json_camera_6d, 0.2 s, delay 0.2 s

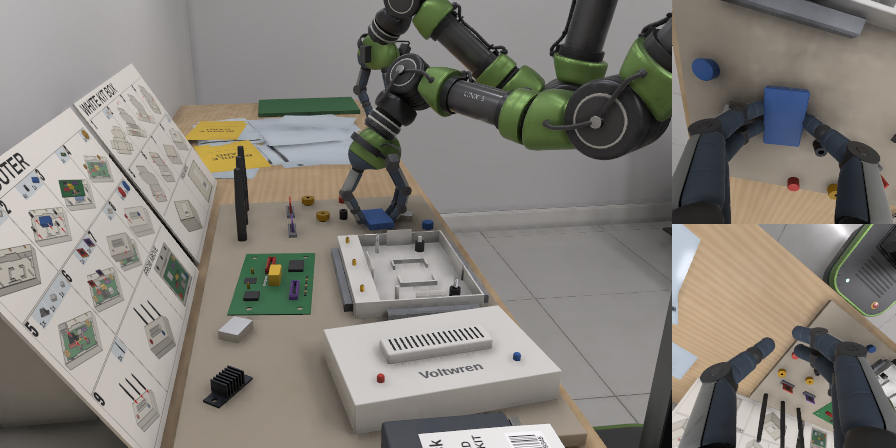R 83 -224 1253, 1 93 38, 72 25 -65, 20, tips 0 -19 146, 12 17 147, -12 18 147. L 71 -19 1106, 4 92 38, -97 13 -21, 39, tips 0 29 145, 12 -28 147, -12 -28 146. Base. Camera 435, -1 -93 -38
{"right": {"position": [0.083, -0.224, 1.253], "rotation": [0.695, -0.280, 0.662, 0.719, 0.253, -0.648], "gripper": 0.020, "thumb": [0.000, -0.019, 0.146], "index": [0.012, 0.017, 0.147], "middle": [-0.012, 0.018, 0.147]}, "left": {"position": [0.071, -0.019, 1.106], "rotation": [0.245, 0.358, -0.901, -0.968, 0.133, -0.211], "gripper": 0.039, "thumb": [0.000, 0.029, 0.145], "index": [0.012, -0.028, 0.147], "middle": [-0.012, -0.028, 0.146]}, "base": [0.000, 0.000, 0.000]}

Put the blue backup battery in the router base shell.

{"right": {"position": [0.081, -0.219, 1.249], "rotation": [0.707, -0.275, 0.651, 0.707, 0.256, -0.660], "gripper": 0.020, "thumb": [0.000, -0.019, 0.146], "index": [0.012, 0.017, 0.147], "middle": [-0.012, 0.018, 0.147]}, "left": {"position": [0.080, -0.038, 1.047], "rotation": [0.206, 0.362, -0.909, -0.977, 0.119, -0.174], "gripper": 0.025, "thumb": [0.000, 0.009, 0.139], "index": [0.012, -0.012, 0.142], "middle": [-0.012, -0.013, 0.143]}, "base": [0.000, 0.000, 0.000]}
